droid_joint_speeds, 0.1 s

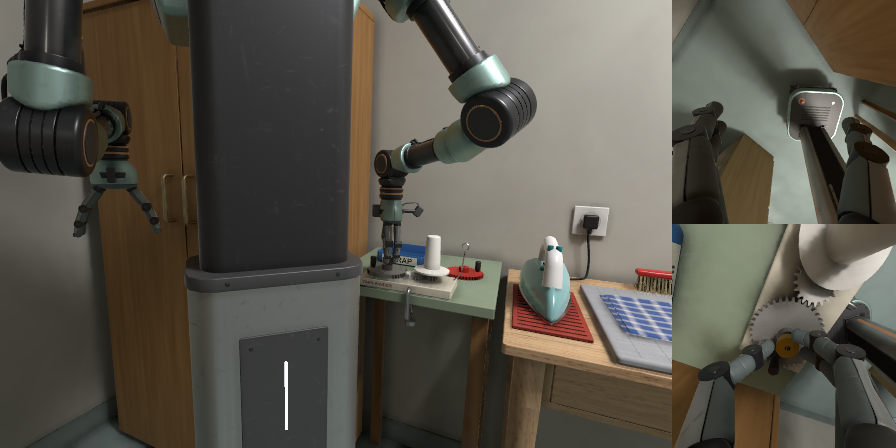R joints -29 31 109 28 -78 -154, 267 -367 72, 0 0 -100, -96 27 0, 23, tips 0 -20 145, 12 16 146, -12 25 147. L joints -11 6 117 6 -106 93, 349 257 159, 0 0 -100, 0 -100 0, 126, tips 0 75 145, 12 -74 147, -12 -74 147. Torso joints 885. Base. Camera -566 83 315, 93 -34 -17, -34 -94 2

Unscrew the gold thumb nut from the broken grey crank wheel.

[0.00, -0.01, -0.03, -0.02, -0.03, 1.94, 0.74, 0.000, 0.000, 0.000, 0.000, 0.015, -0.003, 0.000, -0.022, -0.009, 0.00, -0.02, 0.01, -0.02, -0.01, -0.01, 0.00, 0.000, 0.000, 0.000, 0.000, 0.000, 0.000, 0.000, 0.000, 0.000, 0.000, 0.000, 0.000, 0.00]
